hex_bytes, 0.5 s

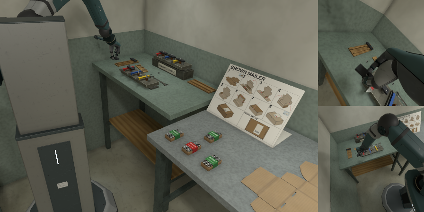R -279 560 1638, -7 99 8, 50 -3 86, 9, tips 16 29 124, 16 61 125, 6 45 63. Base. Camera 1536, 2 50 87, 100 -4 0

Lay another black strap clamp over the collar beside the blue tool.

2AC85186B7EA7AF9BAFFF800800800800800800800800800800800800
